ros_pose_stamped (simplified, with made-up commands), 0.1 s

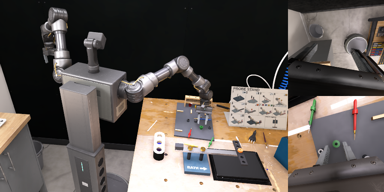R 410 -642 66, -33 -7 -94, -22 98 0, 41. L 308 576 344, 0 0 -100, 0 -100 0, 110. Base. Camera -1000 -755 1083, 79 32 -51, 39 -92 2
right_pose: {position: {x: 0.4096, y: -0.6421, z: 0.0662}, orientation: {x: 0.110, y: -0.979, z: 0.019, w: 0.171}}
right_gripper: {position: 0.0414}
left_pose: {position: {x: 0.3085, y: 0.5762, z: 0.3440}, orientation: {x: 1.000, y: 0.000, z: 0.000, w: 0.000}}
left_gripper: {position: 0.1100}
base: {forward: 0.0000, left: 0.0000, turn_left: 0.000}

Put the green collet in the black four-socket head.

right_pose: {position: {x: 0.4018, y: -0.6438, z: 0.0471}, orientation: {x: 0.110, y: -0.979, z: 0.018, w: 0.171}}
left_pose: {position: {x: 0.3083, y: 0.5758, z: 0.3442}, orientation: {x: 1.000, y: 0.000, z: 0.000, w: 0.000}}
